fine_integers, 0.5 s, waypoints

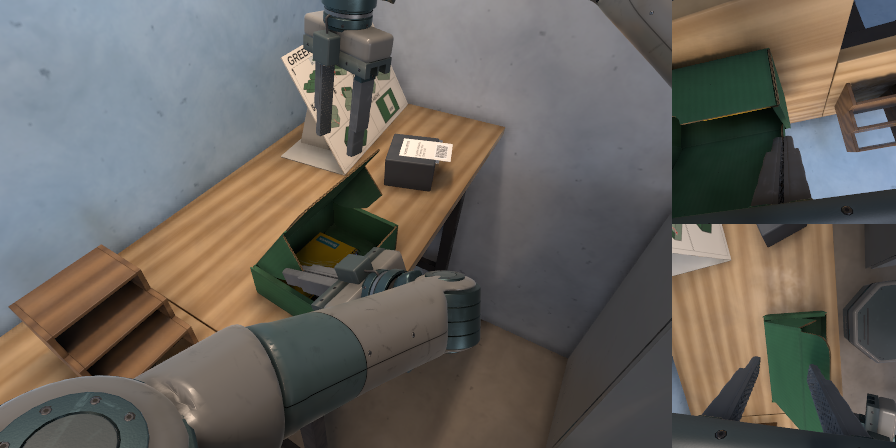R 668 -148 253, 8 6 -100, -96 27 -6, 64. L 639 25 110, 90 -8 -42, 11 99 4, 2. Base. Camera 353 309 574, 43 -60 -67, -83 -56 -3
66775,-14774,25334,-18386,24260,-2,6390,63907,2455,11027,1333,20028,-303,173,0,0,0

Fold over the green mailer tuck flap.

65885,-9896,24140,-21745,22681,49,6390,64087,2519,10920,1269,20160,-234,24,30,-19,1
